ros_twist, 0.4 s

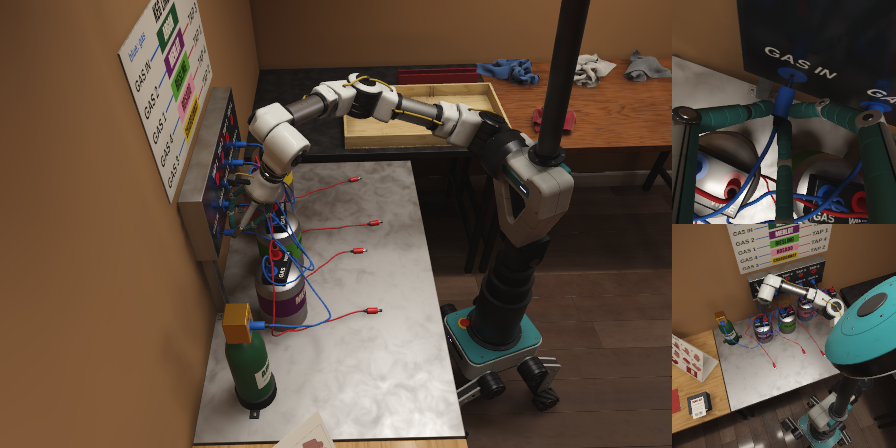R 812 -128 293, 49 -17 -86, -44 -89 -8, 12, tips 0 -17 199, 10 6 199, -7 5 198. Base. Camera 848 792 1181, -22 -68 -70, -94 33 -2

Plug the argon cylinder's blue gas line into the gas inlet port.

twist: {linear: {x: 0.016, y: -0.007, z: -0.001}, angular: {x: 0.00, y: 0.00, z: 0.00}}
gripper: {position: 0.000}
thumb: {thumb_x: 0.000, thumb_y: 0.000, thumb_z: 0.000}
index: {index_x: 0.000, index_y: 0.000, index_z: 0.000}
middle: {middle_x: 0.002, middle_y: 0.000, middle_z: -0.003}
cmd_vel: {linear: {x: 0.000, y: 0.000}, angular: {z: 0.000}}
